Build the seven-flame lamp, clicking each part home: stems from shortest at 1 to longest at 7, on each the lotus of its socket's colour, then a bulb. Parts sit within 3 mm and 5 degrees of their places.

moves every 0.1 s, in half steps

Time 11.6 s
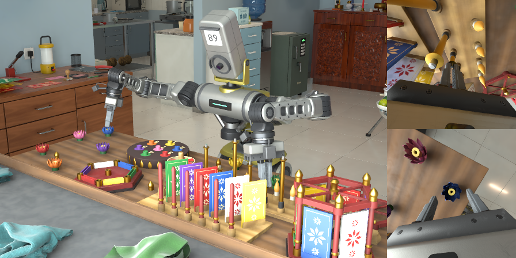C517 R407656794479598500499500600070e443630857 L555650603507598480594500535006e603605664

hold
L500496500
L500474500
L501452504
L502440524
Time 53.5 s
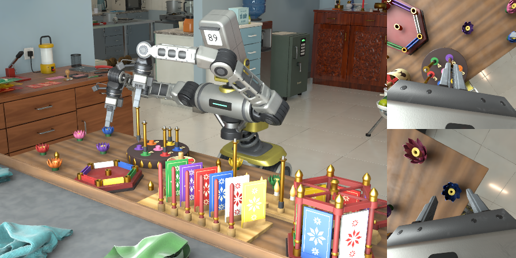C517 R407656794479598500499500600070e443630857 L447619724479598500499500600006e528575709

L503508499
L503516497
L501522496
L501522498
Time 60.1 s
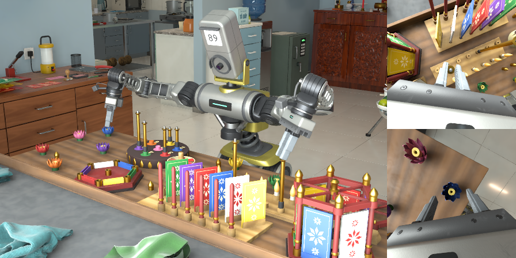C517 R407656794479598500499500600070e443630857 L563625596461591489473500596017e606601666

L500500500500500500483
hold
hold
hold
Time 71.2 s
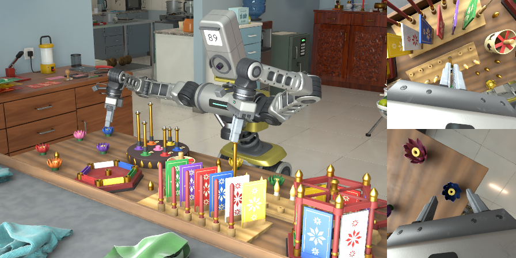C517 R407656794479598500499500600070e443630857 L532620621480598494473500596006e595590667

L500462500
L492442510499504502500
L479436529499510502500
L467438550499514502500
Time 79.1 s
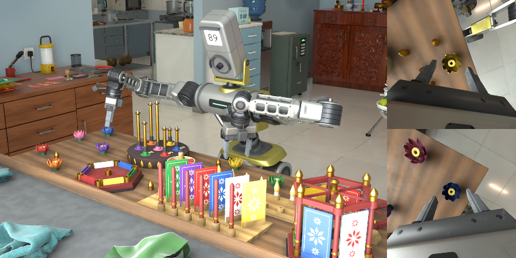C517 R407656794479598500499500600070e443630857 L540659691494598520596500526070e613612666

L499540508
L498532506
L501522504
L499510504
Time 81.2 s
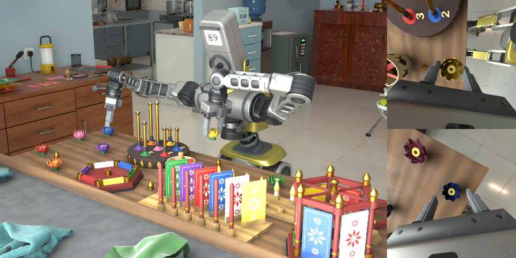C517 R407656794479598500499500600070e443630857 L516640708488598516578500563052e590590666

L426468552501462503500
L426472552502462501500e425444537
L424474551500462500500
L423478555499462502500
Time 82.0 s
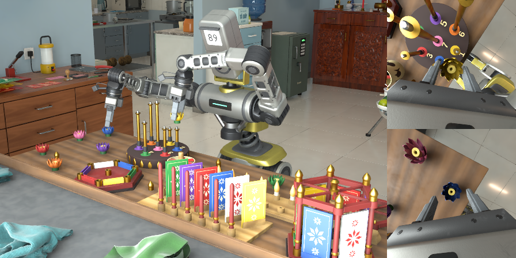C517 R407656794479598500499500600070e443630857 L483632732481598507533500594052e555570688

L448510538499480502500e451490548
L470514523502488501500
L486510510502494501500
hold
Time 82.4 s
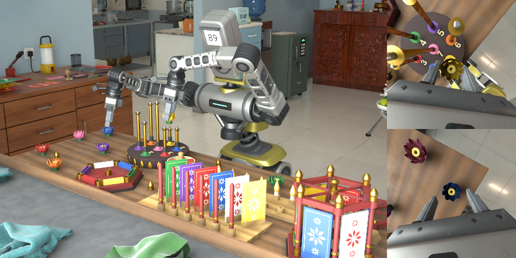C517 R407656794479598500499500600070e443630857 L476634737480598505525500597052e547569695

hold
hold
hold
L503510499
L504522499
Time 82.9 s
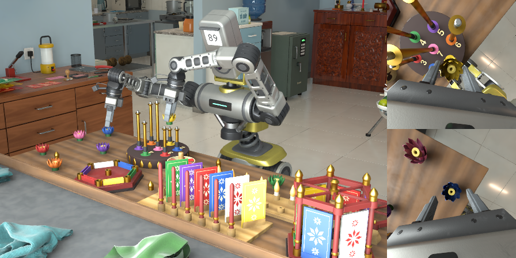C517 R407656794479598500499500600070e443630857 L477636737480598505525500597052e547569695

L503526499
L500524500
L500522500
L500522500
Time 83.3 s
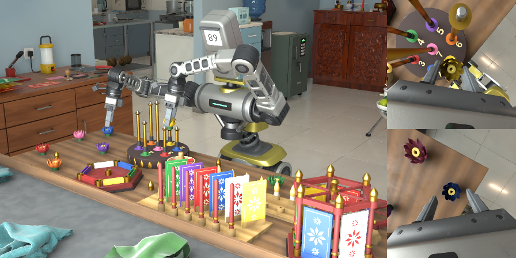C517 R407656794479598500499500600070e443630857 L477640737480598505525500597052e546570694

L501528498
L503536499
L503536499
L503536499
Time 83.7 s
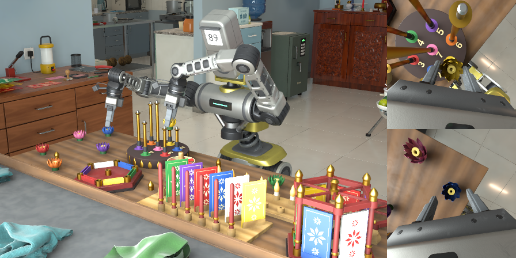C517 R408656794479598500499500600070e443630857 L477640737478597506525500597052e546570693

hold
hold
L503516499
L503502499
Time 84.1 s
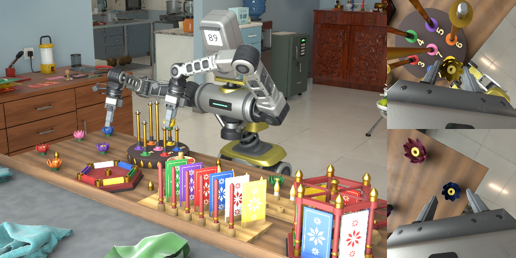C517 R407656794479598500499500600070e443630857 L477641737479598506525500597052e546570693

L503500499
L500498500498500499514
hold
hold
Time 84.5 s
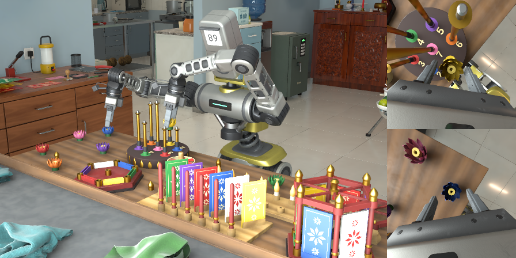C517 R407656794479598500499500600070e443630857 L477640737480598505525500597066e546570694

hold
L503496499
L504474499
L508452496
L515452482
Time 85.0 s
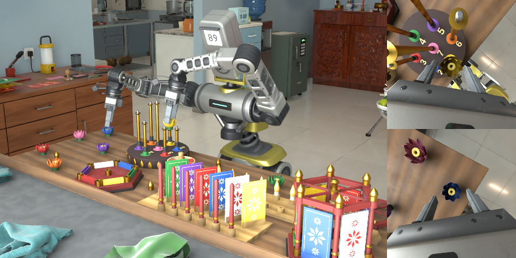C517 R407656794479598500499500600070e443630857 L478635737480598505525500597066e548569694

L524466462e542494479
L540480438e556500463
L553490419501500498466e570510449
L558500410e575520444
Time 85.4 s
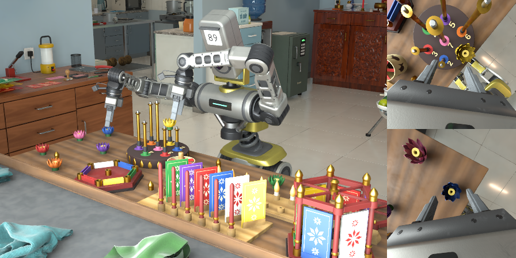C517 R407656794479598500499500600070e443630857 L486630724480598505525500597057e559569686

L557504408e578526450
L557508408
L556510410
L554512409
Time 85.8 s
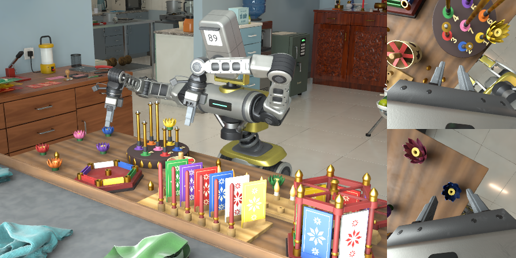C517 R407656794479598500499500600070e443630857 L498631704480598506526500597032e576576675

L556512410498500499500
L556514410e572540477
L556516410e570540483
L554516409e565544485
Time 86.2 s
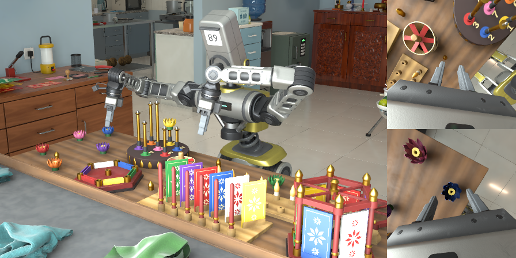C517 R407656794479598500499500600070e443630857 L510634685480598505526500597032e592585669

L554518409e557546489
L554520411e554546492
L554520411e546542496
L554524411e543540499
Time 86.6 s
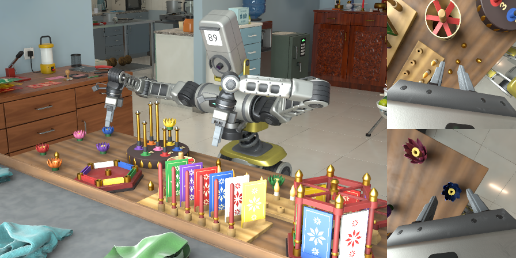C517 R407656794479598500499500600070e443630857 L522638665480598505526500597032e604595667

L554528411
L549528418
L543530428
L529528449
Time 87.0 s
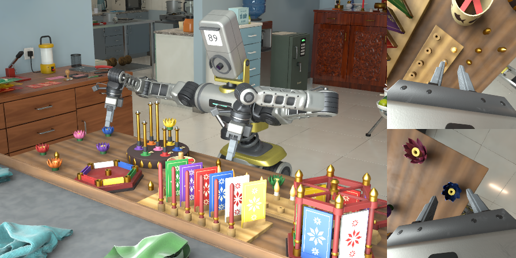C517 R407656794479598500499500600070e443630857 L532645648480598505526500597032e611603667

L518524468
L507514486
hold
hold
hold
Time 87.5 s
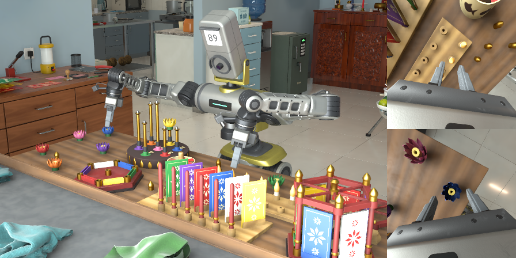C517 R407656794479598500499500600070e443630857 L535648643480598505526500597032e612605667

hold
L495524502
L490546505
L490550505
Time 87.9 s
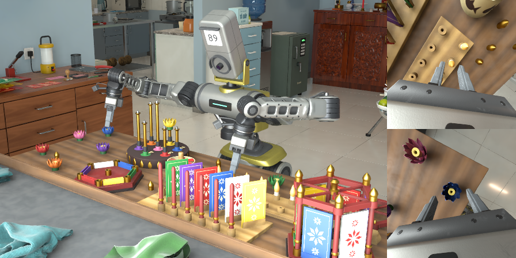C517 R407656794479598500499500600070e443630857 L533654644480598505526500597032e612607666

L490538503e499504497
L495524502e498498499
L497512501
hold
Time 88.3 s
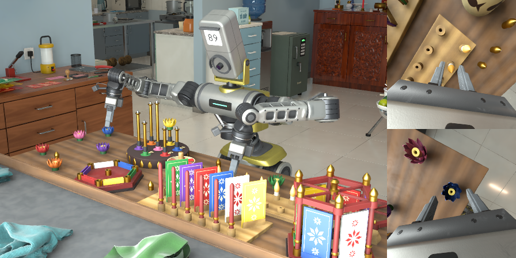C517 R407656794479598500499500600070e443630857 L532659644480598505526500597032e611607666

hold
L500500500500500500468
hold
hold
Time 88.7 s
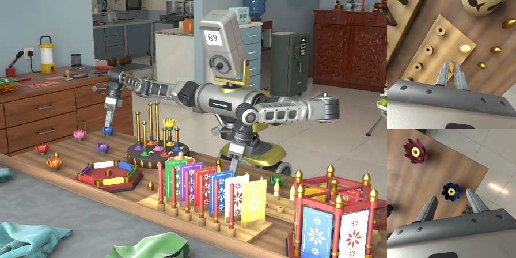C517 R407656794479598500499500600070e443630857 L532659644480598505526500597015e611607666

hold
L500496500
L500474500
L499450504
L493446519
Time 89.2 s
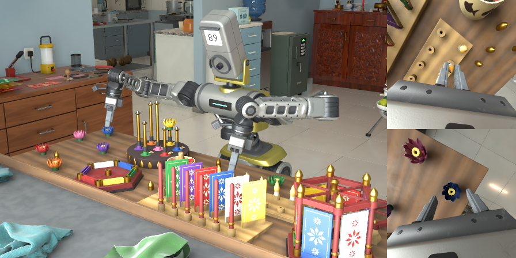C517 R407656794479598500499500600070e443630857 L532652645480598505525500597015e611606666

L484454539
L469460563
L458462581501500498500e471460502
L452464587e463452503
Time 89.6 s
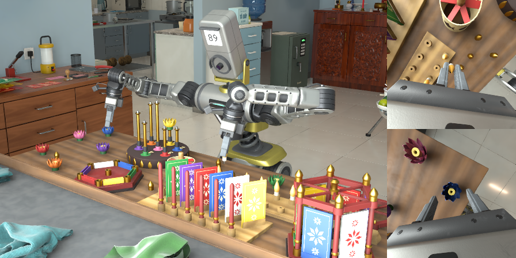C517 R407656794479598500499500600070e443630857 L525643659481598505525500597015e607600667

L447468587
L443470586
L443472586
L443472588e440450512
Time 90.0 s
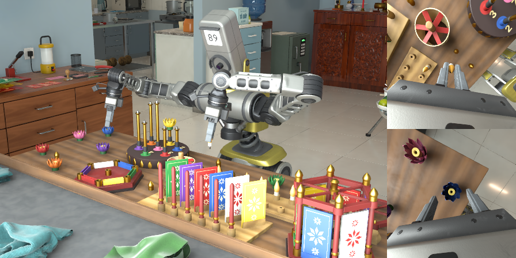C517 R407656794479598500499500600070e443630857 L513637678481598505525500597015e597590668

L443474588e438448518
L441474585e435452521
L441474585501500503500e432456524
L441476585e430460528
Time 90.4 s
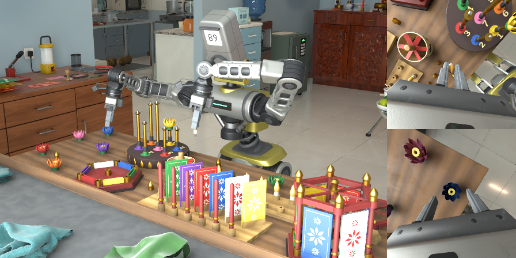C517 R407656794479598500499500600070e443630857 L500631697480598505525500597015e582579672

L441478587e428462534
L441480587e428464540
L443480588e429468544
L445482588e429472549
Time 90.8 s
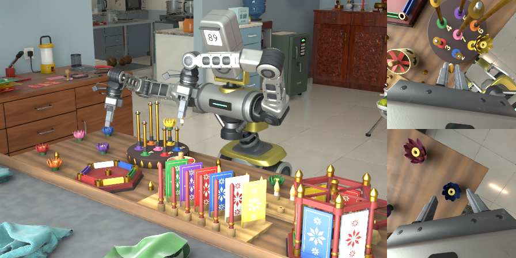C517 R407656794479598500499500600070e443630857 L488627716480598505525500597015e566571681

L446484589e432476554
L450490586e436482553
L457496578e444488550
L471504557e461494537
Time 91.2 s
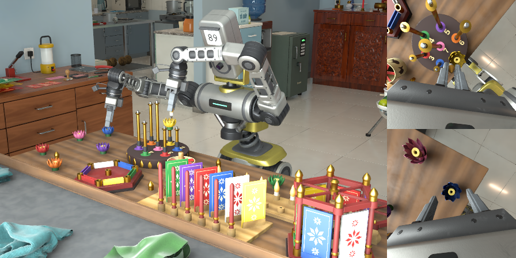C517 R407656794479598500499500600070e443630857 L478625734480598505525500597015e552567693

L484510537
L494508517
hold
hold
hold
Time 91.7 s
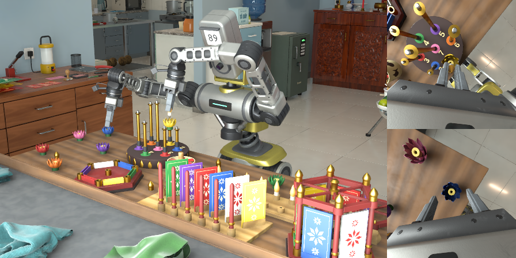C517 R407656794479598500499500600070e443630857 L477626737480598505525500597015e549567696

hold
L500512500
L500524500
L500528500
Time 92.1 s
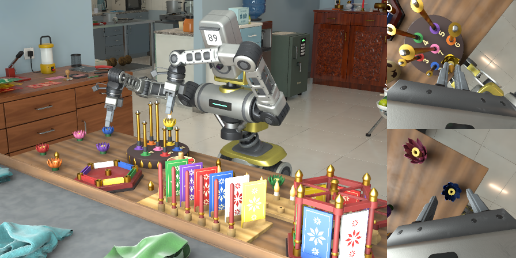C517 R407656794479598500499500600070e443630857 L477629737480598505525500597015e548567696

L500524500
L500524500
L502526501
L503528499
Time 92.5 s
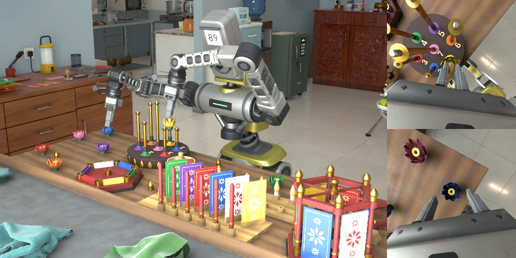C517 R407656794479598500499500600070e443630857 L477632737478598505525501597015e548568695

L503534499
L503536499
hold
hold
R494520500
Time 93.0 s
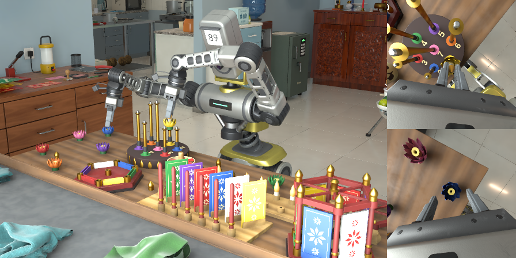C517 R408656795479598500499500600070e443630857 L477633737477597505525501597015e548568694

R491538501 L503532499
R491540501 L503518499
R492532499 L503504499
R494520498 L502500501
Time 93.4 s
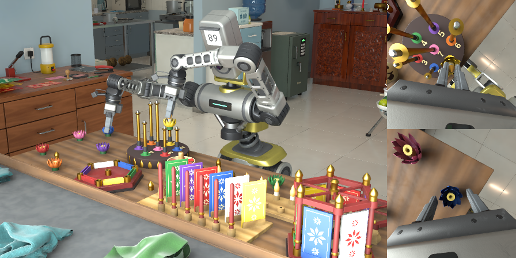C517 R406664795480598500499500600070e444632858 L477633737479598505525500597015e548568694

R498508499
R500502500
hold
hold
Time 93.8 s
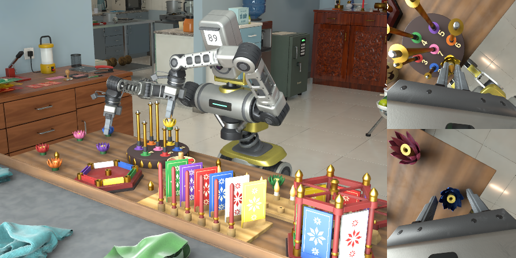C517 R405665795479598500499500600070e444632858 L477633737479598505525500597015e548568695

R500500500500500500460 L503500499501500498510
R500500500500500500460
R500500500500500500460
R500500500500500500490
R500498500500500500490 L500494500
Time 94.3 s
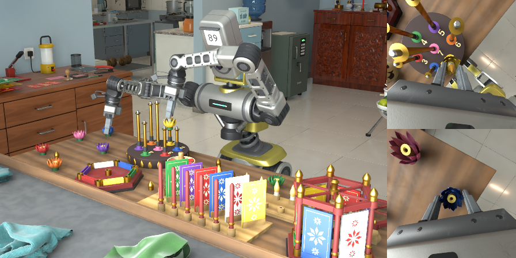C517 R406665795479598500499500600052e444632858 L477632737480598505525500597025e548568695

R500486500500500500490 L503464499
R501472498 L508434496
R503460486500498500500 L519440482e534486495
R508452471500494500500 L533466463e545492480
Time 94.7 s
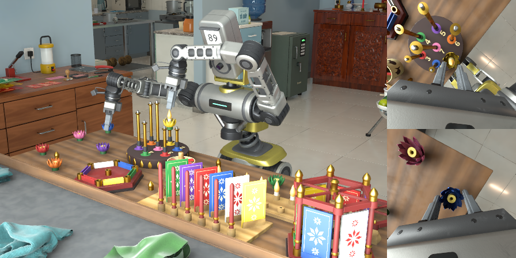C517 R406660794480598499499500600052e443629857 L479622735480598505525500597025e551566694

R523440455500492500500 L548488437e562502459
R541432447500492500500 L561496420500500500507
R557432444 L568504412
R564438447500498500500 L568510412
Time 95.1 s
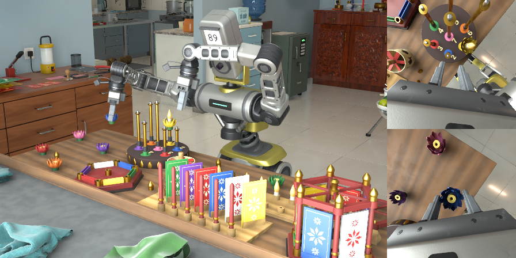C517 R414646783479598499494500600052e437618850 L491621719480598505525500597032e567569684

R571442451501500498500 L567512414
R574444454501504498500 L567512414e585536460
R577446453501508498500 L566514413e584538469
R580448455499512497500 L566514413
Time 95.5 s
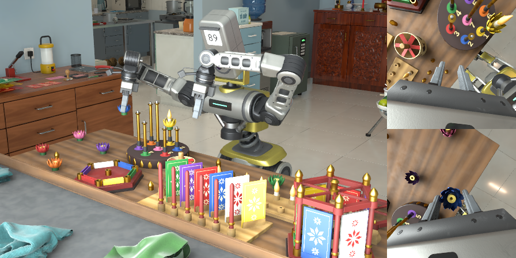C517 R429633772480598500497499600052e434604840 L505624701480598506525500597032e585577674

R582452455499514497500 L566516411
R582456455499518497500 L566516411
R582458455500520500500 L566518413e571552487
R583460453500520500500 L566520413e566552494
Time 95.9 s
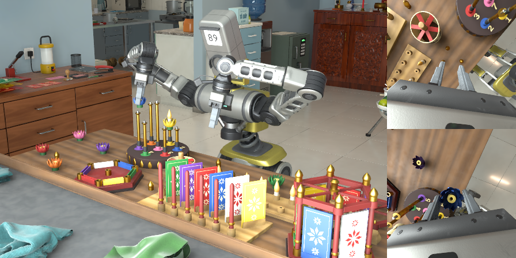C517 R447623763480598502509500600052e436589827 L520627682480598506525500597032e601589669

R584464452499518497500 L566518413e560552498
R585468448499518497500e537432435 L566520413e553552500
R584474445500516500500e543434428 L565520415e548550503
R583482441500514500500e546444425 L565522415e541546504
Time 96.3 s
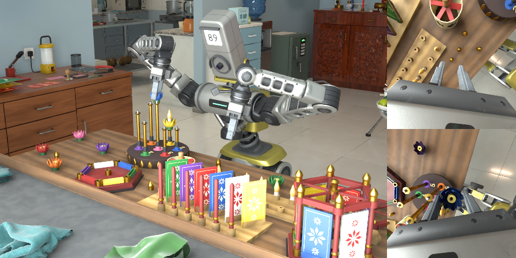C517 R466616751481598505522500597052e444574812 L534631663480598506526500597032e613600669

R579492435498510499500e548456422 L566524413e536542507
R573500429498508499500e547464417 L564522412
R563514421500504500500e545476412 L564524412
R549530418e540490412 L563526414
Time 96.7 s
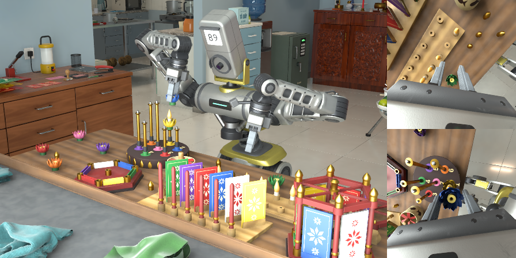C517 R481616736481598506528500596052e454566794 L548636644480598506526500597032e620608671

R528546423499498502500 L565528415
R509554433499496502500 L562528416
R498550452 L558530421
R494538470498496499500 L551532429
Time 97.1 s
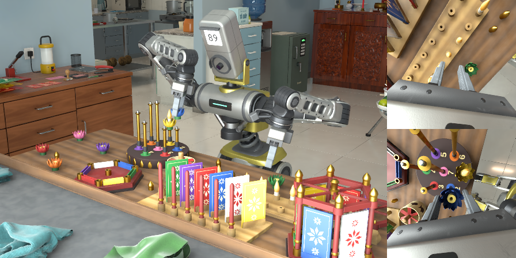C517 R485627722480598506527499596052e458568779 L561643626480598506525499597032e621613671

R494520487 L536528447
L520524467
L509514486
hold
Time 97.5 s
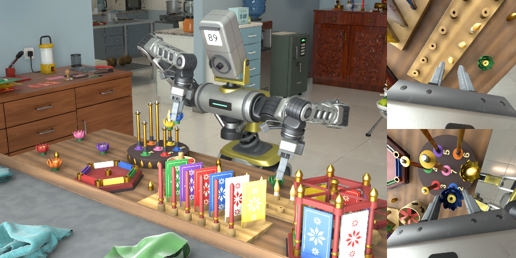C517 R484629720480598505526500597052e457569778 L567648618480598506525500597032e621614670

hold
L498498499
hold
hold
R502512501
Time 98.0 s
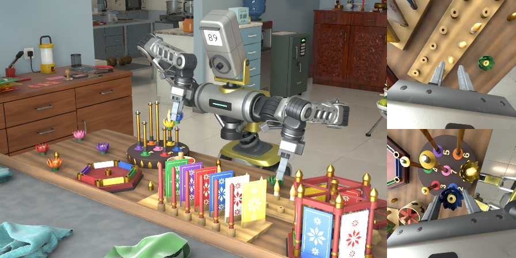C517 R484629720480598505526500597052e457569778 L567648618480598505525500597032e621613670

R502522501
R500526500
R500524500
R502524501
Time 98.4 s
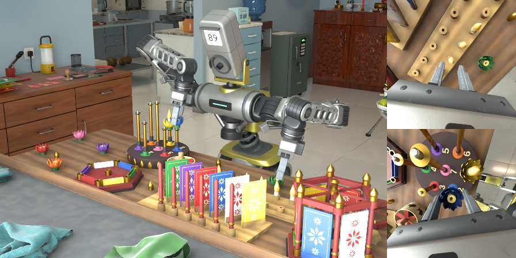C517 R484634720480598505526500597052e456571777 L567648618480598505525500597032e621613670

R503522499
R500528500
R500536500e501504492
R500536500e501504492
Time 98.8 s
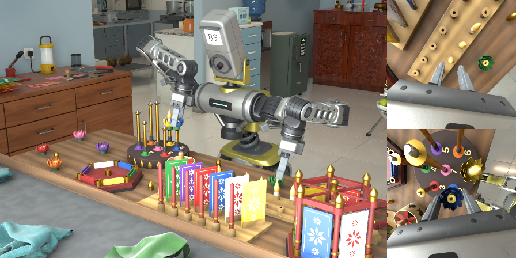C517 R484635720479598504526501596053e456570777 L567648618480598505525500597032e621613670

Re499508491
hold
hold
L494522500
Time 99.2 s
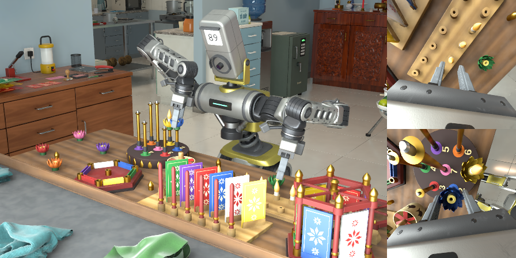C517 R485636720479598504526501596052e456570777 L567648618480598505525500597032e621614670

R500524500 L489546500
R500514500 L491552501
R499502502 L491540501
R501500503 L493524502
